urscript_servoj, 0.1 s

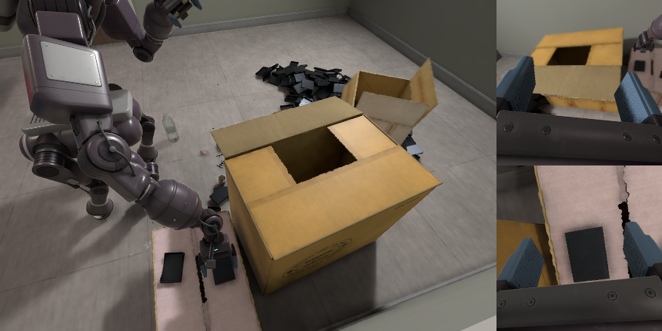R joints 31 63 -24 53 30 -42 -70, 467 -774 415, 0 -58 -82, -100 2 -1, 94. L joints 51 20 -11 144 -127 61 -37, 560 4 911, 38 -92 -8, -86 -32 -40, 94. Torso joints 50. Camera 493 -1018 1254, 18 59 -79, 96 -29 0
servoj([0.5381, 1.1037, -0.4116, 0.9228, 0.5261, -0.7318, -1.2279]) # right
rq_move(0) # right
servoj([0.8841, 0.3467, -0.1915, 2.5151, -2.2227, 1.0692, -0.6520]) # left
rq_move(0) # left
set_torso([0.050])

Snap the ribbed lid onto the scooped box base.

servoj([0.5342, 1.1026, -0.4119, 0.9331, 0.5186, -0.7375, -1.2180]) # right
servoj([0.8881, 0.3487, -0.1913, 2.4954, -2.2139, 1.0589, -0.6643]) # left
